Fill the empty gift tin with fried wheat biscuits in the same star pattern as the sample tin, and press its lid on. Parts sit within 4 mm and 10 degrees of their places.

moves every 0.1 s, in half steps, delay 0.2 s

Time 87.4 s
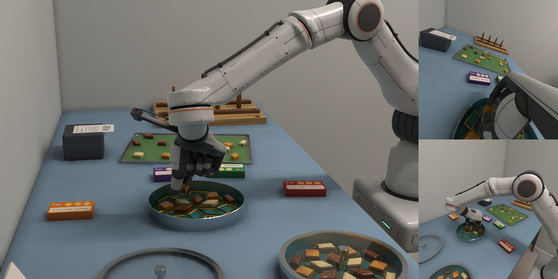C517 R487624552480597512530494595009t524544655i526585657m509563592r485560581l469559574e581525552

R501506504t500501500i500499500
R501512504t500499500i500501500
R502510502498500498500t500498500
Rt500497500i500503500
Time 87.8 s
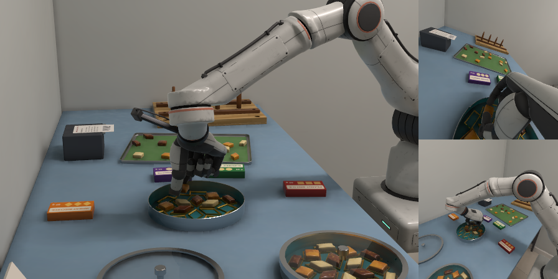C517 R487625552480597512530494595009t524544655i526585657m509563592r485560581l469559574e581525552

Rt500495500i499508500m500499505r500498503l500499502
R500496502t500498500m500499508r500498506l501497507
R501488504m500500509
R501476506m500500508l500500505
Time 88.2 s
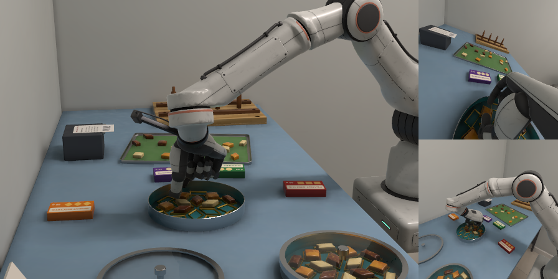C517 R487626552481598511530495595016t524540655i525592657m509562596r486558584l469558576e580526552

R498462519500502498500m500500506r500500503l500500502
R493452534497502497500t500499500i500501500r500500503l500500502
R488456560497500495500t500498500l501500502
R484464585497500495500r500500503l501500502
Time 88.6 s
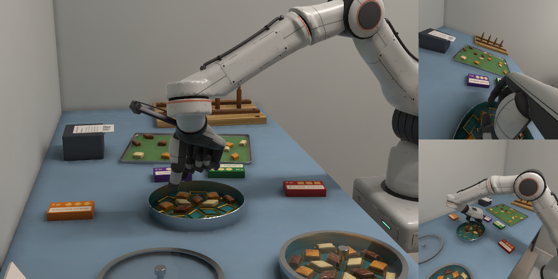C517 R486619555482598510531495595017t524540655i525593657m509562605r486557589l469556582e581524554

R481478600497502495500i499501500r500500503
R478488607497502495500r500500503l501499501
R480496605497502495500l501499501
R480498607497502497500r500500501
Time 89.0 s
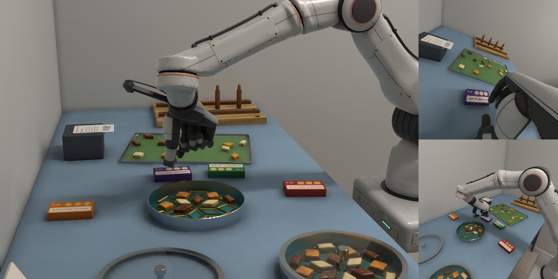C517 R482614575487599508531497595019t524538655i524595657m509562605r486557593l470556584e581522563

R480498607497500497500
R480498605497500497500
R478502605497502497500
R480508605499502496500
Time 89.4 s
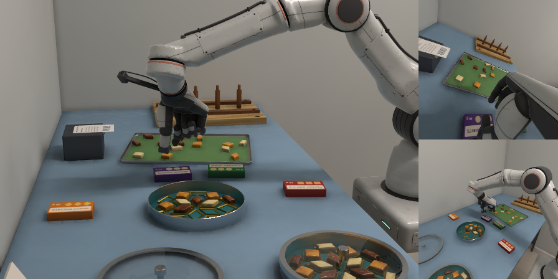C517 R478614598491599504531499595020t524538655i524595657m509562605r486557594l470555584e577523572

R482518596499500496500
R484528585497500497500
R487540564497502497500
R490546541499502496500
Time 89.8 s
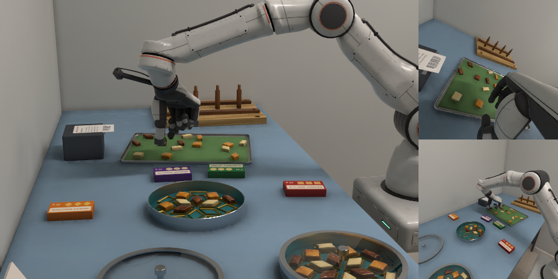C517 R474618619495600501532500595020t524538655i524595657m509562605r486557594l470555584e571529580

R496538517499500496500
R499524504497500497500
R502508500
R502502500
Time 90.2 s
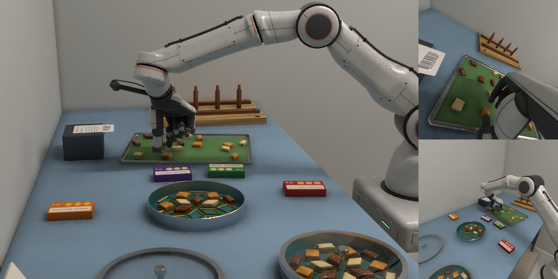C517 R472626624499600499532501595020t524538655i524595657m509562605r486557594l470555584e567534583

hold
hold
R502508500
R502518500502502500500t500503500i500497500
R502518500t500505500i501495500
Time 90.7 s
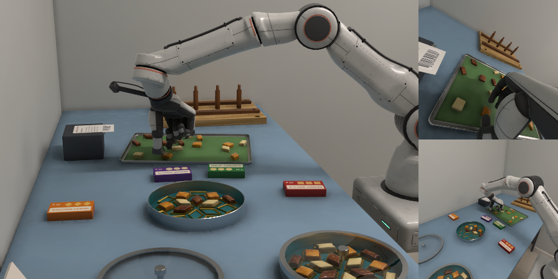C517 R472626624499600499533501594020t524538655i524595657m509562605r486557594l470555584e567534583

R502508500i501495500
R502502500500500502500t500503500i501494500
Ri500495500
Rt500502500i500495500
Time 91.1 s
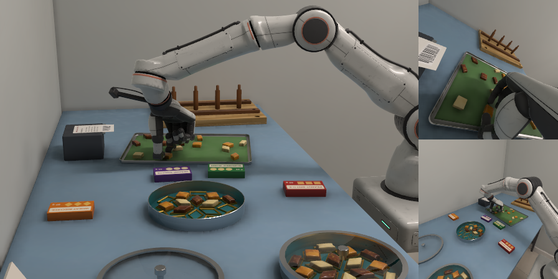C517 R472630624499600500534500594013t524542655i525590657m509562605r486557594l470555584e566535583

Rt500503500i501494500
Rt500499499i500499499
Rt500501498i500498498m499500499r500500499l500500499
R502496500t500503498i500497498m500499495r500500496l500500496
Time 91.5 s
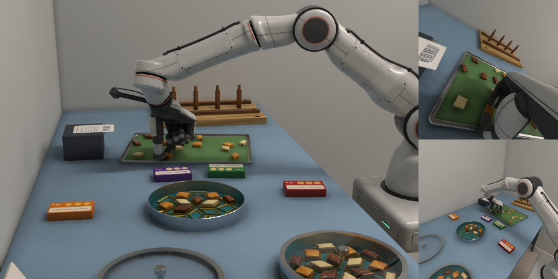C517 R472630624498600500534501594009t524544656i525585658m509562605r486557594l470555584e566535583

R502488500l501500496
R502474498t501504499i501496499m500500495r500500496l501501496
R505458493t501505499m500500495r500500496l501501496
R508444482498500500500r500501496
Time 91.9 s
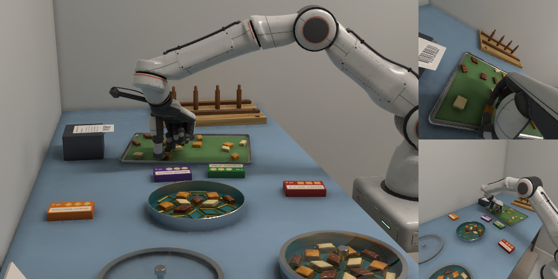C517 R472628624498600500534501594009t524543654i525585657m509561600r486557590l470556581e566535583

R514438460496498501500m500500496r500501496l500501497
R521440436m500500496r500501496l500501497
R528456414498498500500
R534474401496498501500m500501497r500501497l500501498
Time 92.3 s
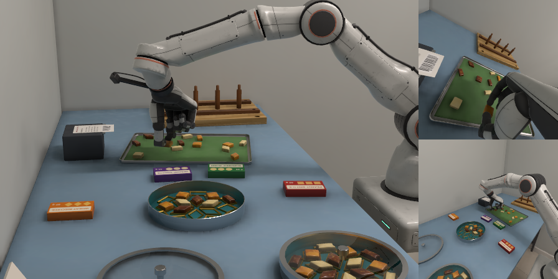C517 R474619620498600498533502594008t524544655i526585657m509562596r486558586l470557577e570530582

R535490396
R534496394496498499500r499502499
R534500392496498499500
R536498394
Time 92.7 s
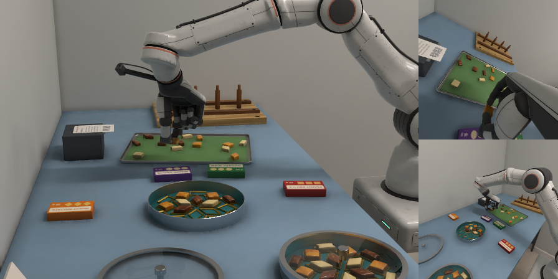C517 R481612597496600497532504595009t524544655i526585657m509563592r486559582l469558574e578522572

R536498394496500499500
R535500396494498499500
R534500392
R534500394496498501500
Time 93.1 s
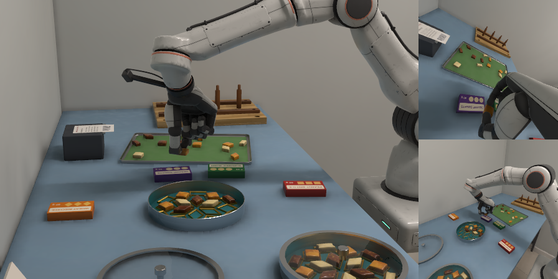C517 R488612573496600495531506595009t524544655i526585657m509563591r485560582l469558574e583520565

R534500394494498501500
R535500396494498499500
R535502396
R533508399496498499500
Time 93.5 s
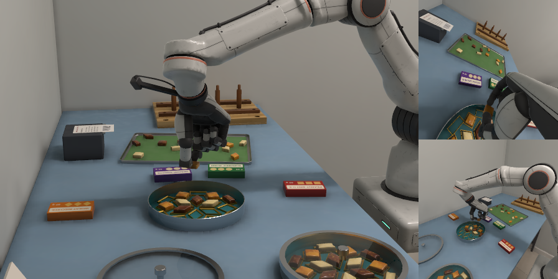C517 R495612550495600492529509595009t524544655i526585657m509563591r485560582l469558574e587519558

R531522405494498501500
R527536418494498501500
R519546445494498499500
R510548469494498499500
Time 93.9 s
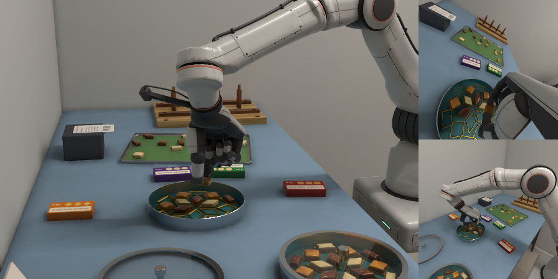C517 R501614530495599490528511595009t524544655i526585657m509563591r485560582l469558574e587520552

R504538489
R502524500494498501500
R502510502
hold
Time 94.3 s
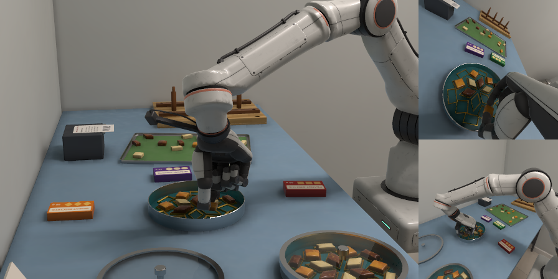C517 R504625521495599488527513595009t524544655i526585657m509563591r485560582l469558574e586523548

hold
hold
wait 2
R501498506
hold
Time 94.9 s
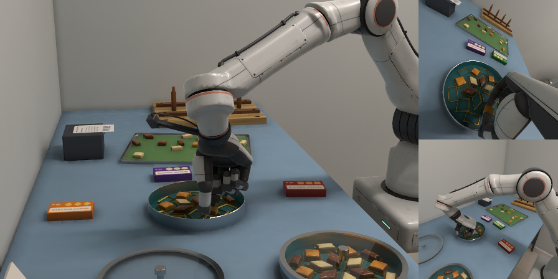C517 R504626521495599486526515595009t524544655i526585657m509563591r485560582l469558574e586523548

hold
hold
R500506502500502500500t501502499i500498499
R500512502500504500500t500501500i500499500
R502510502t500499500i500501500
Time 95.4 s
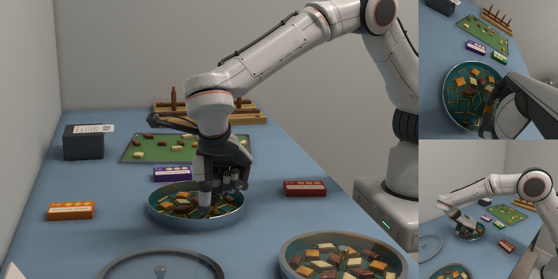C517 R504626522495599486527515595009t524544655i526585657m509563591r485560582l469558574e586523548

Rt500498500i500502500
Rt500497500i500503500
R500496502t500495500i499507500m500499503r500499503l500499502
R500488502t500497500m500499508r500500505l500500504
